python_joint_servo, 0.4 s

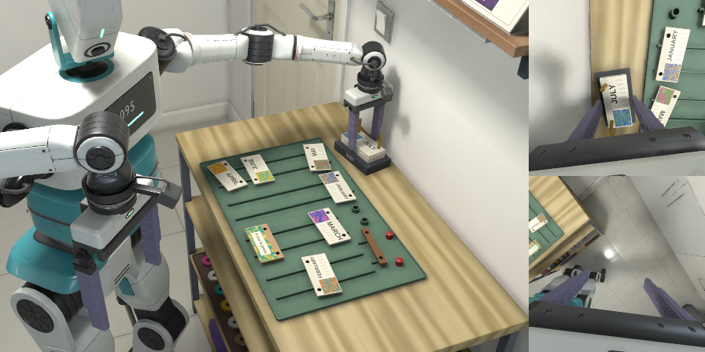R joints -12 127 32 104 -51 95 -150, 372 -347 405, 0 0 -100, 0 -100 0, 128. L joints 54 64 -50 45 -106 84 122, 445 649 63, 0 0 -100, -56 -83 0, 68. Torso joints 392. Base. Camera 837 -898 1149, -32 72 -61, 91 41 0
right.servo_j([-0.202, 2.217, 0.551, 1.811, -0.886, 1.661, -2.619])
right.gripper.move(0.128)
left.servo_j([0.936, 1.112, -0.865, 0.783, -1.845, 1.466, 2.132])
left.gripper.move(0.068)
torso.move(0.392)
base.move(0.000, 0.000, 0.000)

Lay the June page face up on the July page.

right.servo_j([-0.201, 2.217, 0.551, 1.813, -0.886, 1.662, -2.618])
left.servo_j([0.837, 1.260, -0.840, 1.056, -1.763, 1.486, 2.252])
